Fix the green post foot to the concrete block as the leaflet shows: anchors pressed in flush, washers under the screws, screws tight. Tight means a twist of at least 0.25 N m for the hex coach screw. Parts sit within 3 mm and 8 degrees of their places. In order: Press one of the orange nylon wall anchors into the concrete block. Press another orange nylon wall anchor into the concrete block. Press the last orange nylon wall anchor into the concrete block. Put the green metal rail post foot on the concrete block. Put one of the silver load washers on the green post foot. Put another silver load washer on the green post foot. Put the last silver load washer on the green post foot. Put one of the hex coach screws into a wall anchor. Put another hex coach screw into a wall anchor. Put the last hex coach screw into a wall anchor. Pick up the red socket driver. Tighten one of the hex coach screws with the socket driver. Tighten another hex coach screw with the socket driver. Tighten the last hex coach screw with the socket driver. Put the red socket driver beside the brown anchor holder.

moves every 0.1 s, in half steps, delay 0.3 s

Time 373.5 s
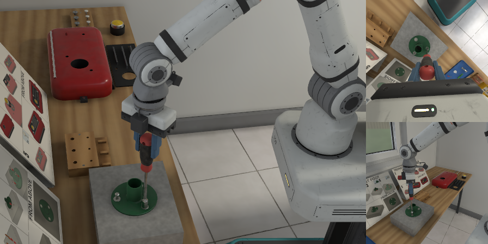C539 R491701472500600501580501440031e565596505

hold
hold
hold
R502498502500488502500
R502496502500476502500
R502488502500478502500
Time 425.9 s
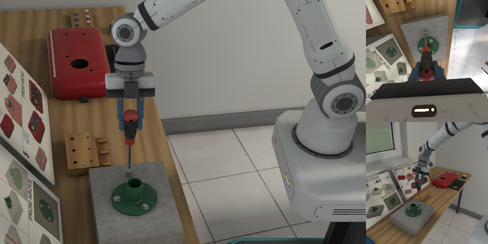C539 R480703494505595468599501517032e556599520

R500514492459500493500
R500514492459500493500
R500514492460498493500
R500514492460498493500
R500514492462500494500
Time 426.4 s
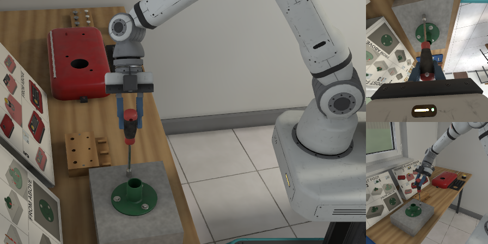C539 R480703494510578438599501517032e550602526

R497516493474500496500
hold
R499518494
hold
hold
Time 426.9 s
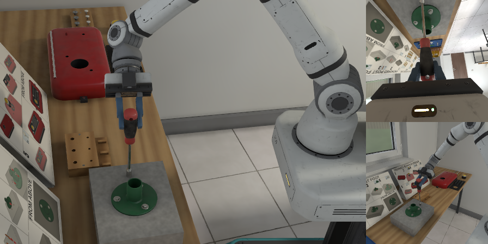C539 R480702493514556419599501517032e543608532

R499500496
R499478496
R501438496
R502408500
R502416511504498509500
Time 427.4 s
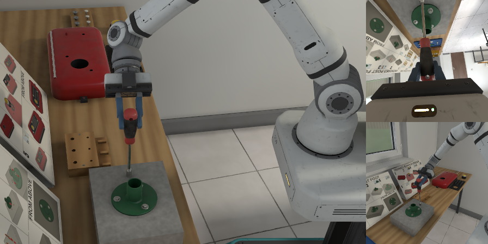C539 R481702493514556418598501517031e543608532

R498446520507494516500
R497480532511488523500
R498506538516486528500
R497520542518484531500
R497522542518482531500
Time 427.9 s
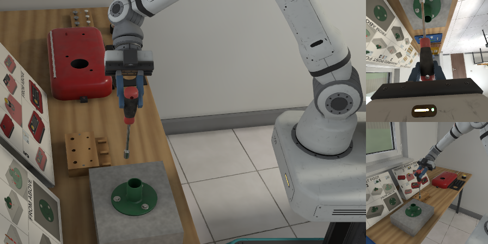C539 R480686494512558420598506519031e552602531

R496522544518480531500
R496522544520480531500
R496520544520482531500
R496520544520480529500
R496520544521480527500
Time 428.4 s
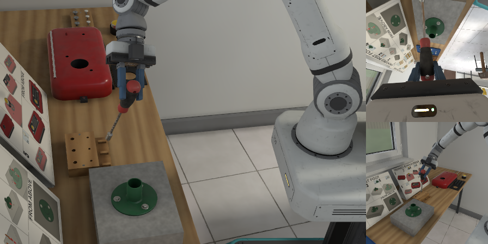C539 R479689504507570429591524533031e555600532

R494520544523478526500
R496520544523478526500
R496520544523478526500
R496520544521476525500
R496518544524476524500
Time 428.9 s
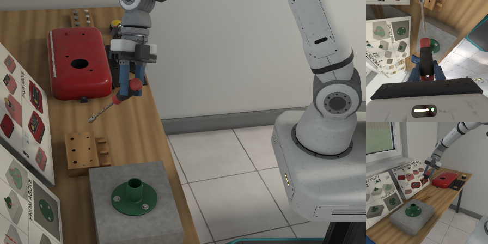C539 R478694516498583445573539556031e558598533

R496518544524476522500
R496518544524476522500
R496520544524476520500
R494520546526476520500
R496524548526474520500
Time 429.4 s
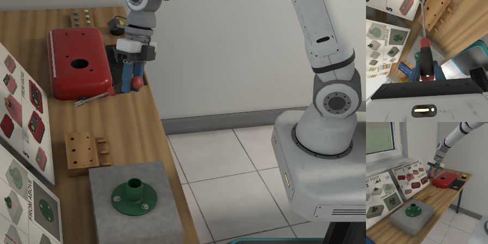C539 R477699527490591461551539577031e561596533

R497528553524474520500
R495536560525474518500
R494544566525476518500
R492556574524476520500
R493566580522478521500
